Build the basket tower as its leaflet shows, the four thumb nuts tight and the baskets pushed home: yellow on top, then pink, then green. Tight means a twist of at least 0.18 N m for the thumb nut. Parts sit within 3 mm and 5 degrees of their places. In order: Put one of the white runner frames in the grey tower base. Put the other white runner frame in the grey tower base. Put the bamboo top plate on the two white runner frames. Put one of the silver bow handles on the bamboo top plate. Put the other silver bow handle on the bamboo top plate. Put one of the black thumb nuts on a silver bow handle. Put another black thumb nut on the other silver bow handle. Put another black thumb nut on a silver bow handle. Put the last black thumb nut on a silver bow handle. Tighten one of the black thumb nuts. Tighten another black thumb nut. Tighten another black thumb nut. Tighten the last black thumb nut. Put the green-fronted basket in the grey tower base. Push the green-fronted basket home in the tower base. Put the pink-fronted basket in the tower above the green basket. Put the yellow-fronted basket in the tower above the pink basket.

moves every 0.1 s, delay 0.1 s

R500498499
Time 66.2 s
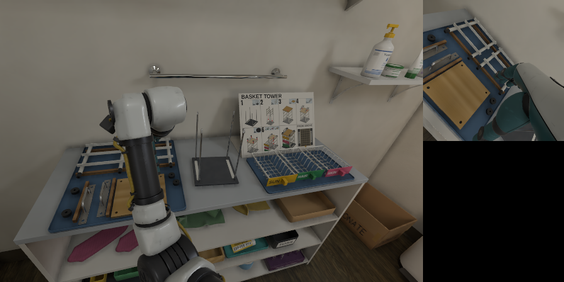C533 R462589359500600500447500585096t515488623i521606624m504606625r487607622l472604602e486603295 E467526

hold
Ri501500500r500489501l500498501
Ri502500500m501500500r500458494l502476507
Rm502500500r502436467l506446496
Rm502500500r503448447l507438468
Ri501500500r502476456l504462454
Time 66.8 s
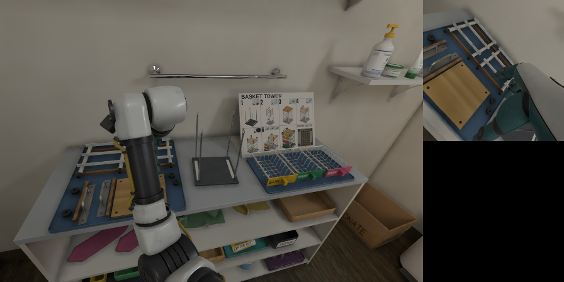C533 R462589359500600500447500585096t515488623i523605624m505606625r488564614l474578609e486603295 E467526

Rl502488462
Rl500500484
Rt500501500i500499500m500499500r500501495l501500494
R501500500501501500500t500505502i500494502m500497501
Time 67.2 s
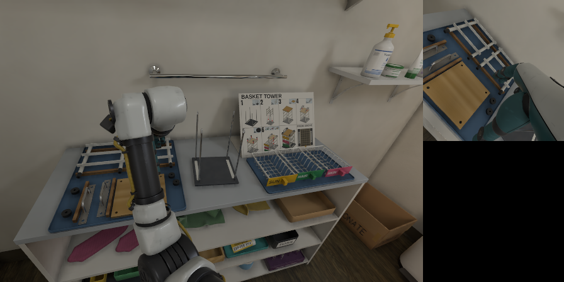C533 R462589359500600500447500585096t515488623i524605624m506606625r490540570l479539562e486603295 E467526

R503501503502502499500t500521504i499487503m500489501r500500496l501500497
R507504508503503498500t500510502i500494501m500497500l500501500
R511506514504505496500t501522502i500490501m500491500r500500497l500501498
R517509519506507495500t500490498i501506498m500503499r500501500l500500501
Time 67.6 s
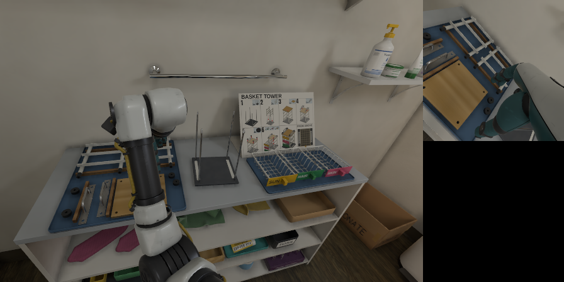C533 R463590361501600502449499586080t515502626i523595627m506599626r490540566l479539559e487604295 E467526

R522511522507508493500r500500501
R523511520506507493500i500508499
R521508516504506494500
R516505511503505495500
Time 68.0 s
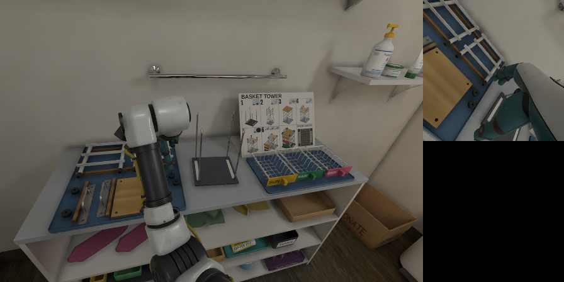C533 R472595370510599509457496590092t515494625i524601625m506601625r490540566l479539559e492607296 E467526

R511503506502504496500
R505501502
hold
hold
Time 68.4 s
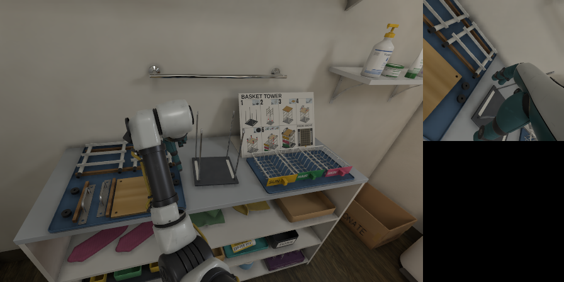C533 R477597374516598511462496592094t515492624i524602626m506602625r490540566l479539559e494609298 E467526

hold
hold
hold
R500496497
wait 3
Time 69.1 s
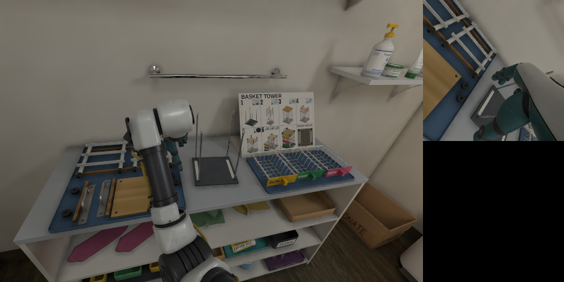C533 R477597374516598511462496592094t515492624i524602626m506602625r490540566l479539559e494608298 E467526

hold
B503502503
B509505509
B515509515
B522513521
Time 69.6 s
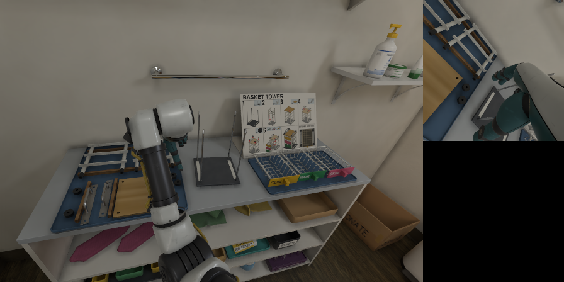C533 R477596374516598511462495592094t515492624i524601626m506602625r490540566l479539559e493609298 E467526

B528517527
B532520533
B536523537
B540526541
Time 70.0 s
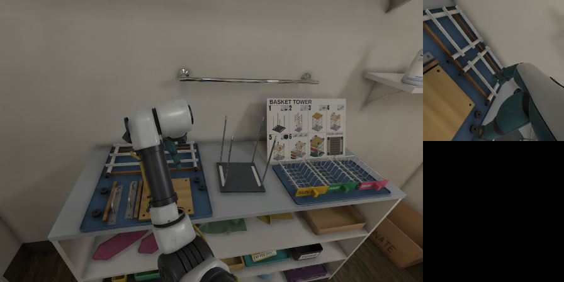C533 R476597374516598511462496592094t515492624i524601626m506602625r490540566l479539559e493608297 E467526

B543528544
B545528545
B545529546
B545529546
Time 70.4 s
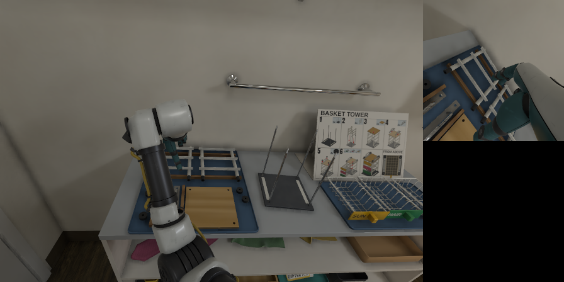C533 R477597374516598511462496592094t515492624i524601626m506602625r490540566l479539559e494608297 E467526

B543527544
B542526542
B538524539
B535522536
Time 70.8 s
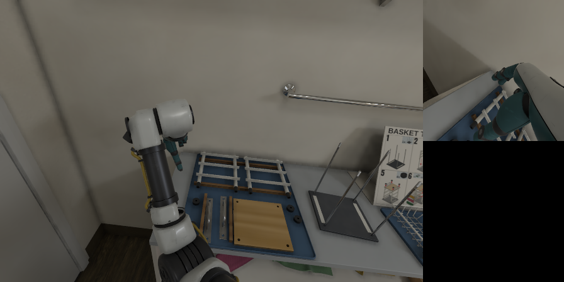C533 R477597373516598511462496592094t515492624i524601626m506602625r490540566l479539559e495608297 E467526

B530519531
B524515524
B518511518
B512507512
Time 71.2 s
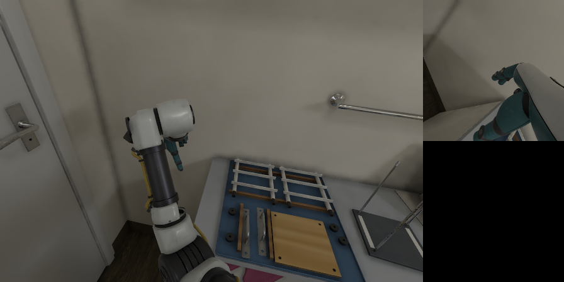C533 R478597373516598511462496592094t515492624i524601626m506602625r490540566l479539559e495608297 E467526

B506503505
hold
hold
hold
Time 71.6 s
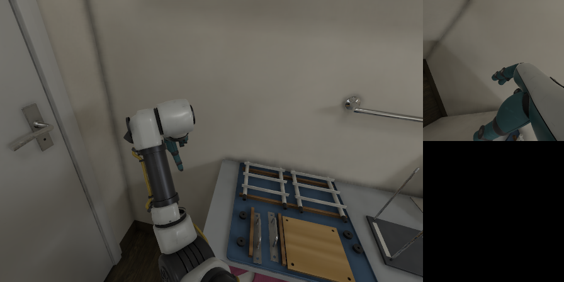C533 R478596373516598511462496592094t515492624i524601626m506602625r490540566l479539559e495609297 E467526

hold
hold
hold
hold
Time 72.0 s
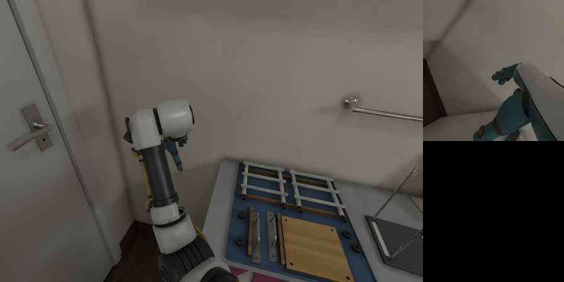C533 R477597374516598511462496592094t515492624i524601626m506602625r490540566l479539559e494608298 E467526

R505500500500501499500
R511502503499503497500
R520505508498505495500
R529507511497507493500
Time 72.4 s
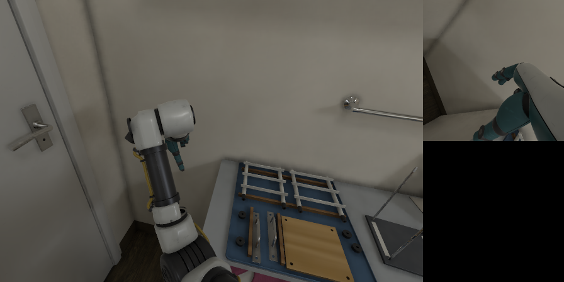C533 R479597374518598510464497593094t515492624i524601626m506602625r490540566l479539559e495609298 E467526

R538510514497509491500
R544511515497510490500
R546511515497510490500
R546510514497510490500
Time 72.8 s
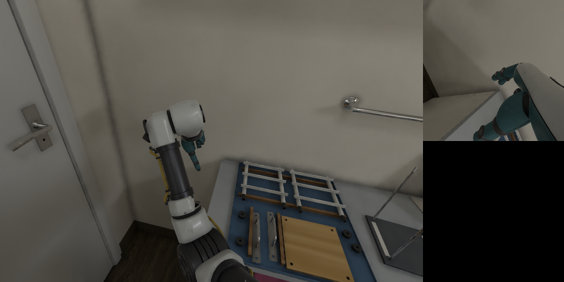C533 R494602380530595503475505597094t515492624i524601626m506602625r490540566l479539559e504609304 E467526

R547509513497510490500
R547509512497510491500
R548508512498509491500
R549508511498509491500
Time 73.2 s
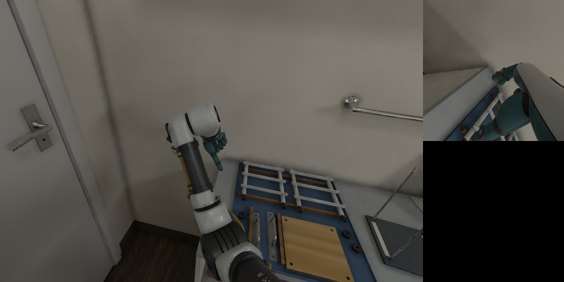C533 R514606385542590493490512599094t515492624i524601626m506602625r490540566l479539559e516610309 E467526

R549507510498509491500
R550507509499508492500
R549507508499507492500
R549508507499507492500
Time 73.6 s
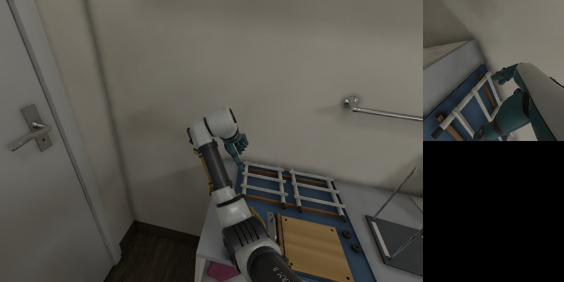C533 R535610390551585485504515599094t515492624i524601626m506602625r490540566l479539559e528609312 E467526

R549507507500507493500
R548507507500506493500
R549507506500504493500
R548507506501503494500
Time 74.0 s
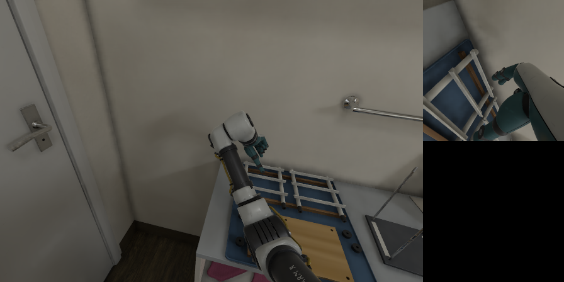C533 R555614393558579478515516598094t515492624i524601626m506602625r490540566l479539559e541609313 E467526

R549507506502503494500
R549507506502502494500
R544507505502501495500
R537506504502500496500
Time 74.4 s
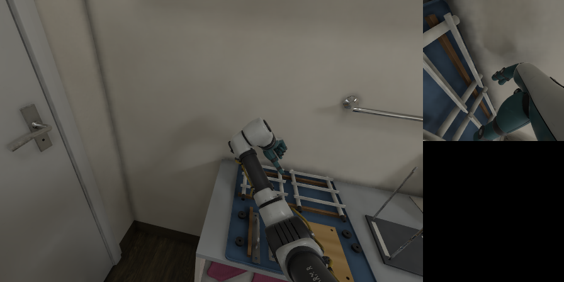C533 R576617396563574476521513597094t515492624i524601626m506602625r490540566l479539559e553608312 E467526

R526504503
R517502501
R508500500501500499500
hold
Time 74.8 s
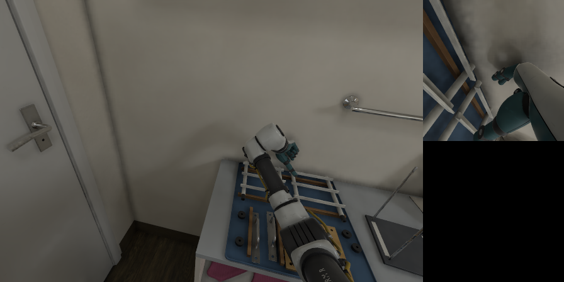C533 R587620397566572477521511597094t515492624i524601626m506602625r490540566l479539559e561606310 E467526

hold
hold
R503501497
R508506495
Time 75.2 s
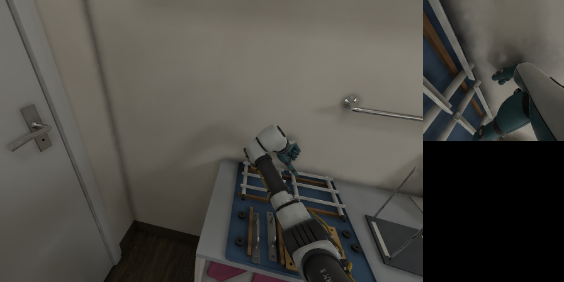C533 R588620398566571478522510597094t515492624i524601626m506602625r490540566l479539559e561607310 E467526

R514512493
R517517492
R519518492
R518517493
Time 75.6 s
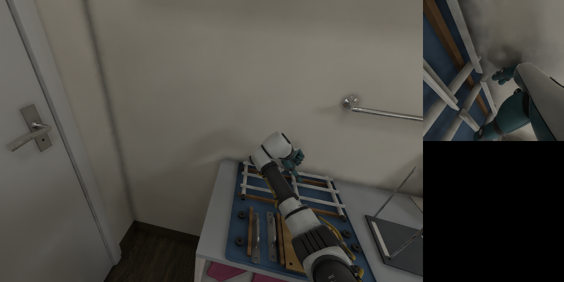C533 R594627395566571478522510597094t515492624i524601626m506602625r490540566l479539559e567608307 E467526

R514513494
R510509495
R505503497
hold
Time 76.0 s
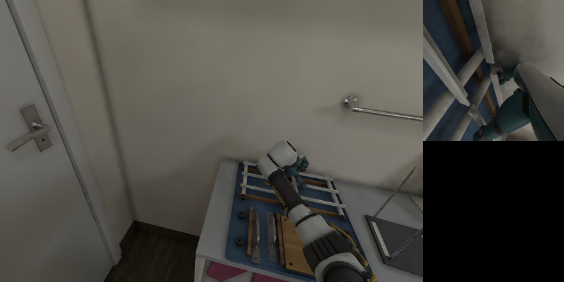C533 R600632393566571478522510597094t515492624i524601626m506602625r490540566l479539559e572608303 E467526

hold
R499498498t500506500i500495500m500494500
Rt500512500i500489500m500488500
Rt500512500i500490499m500488500
Rt500511500i500491499m500488500
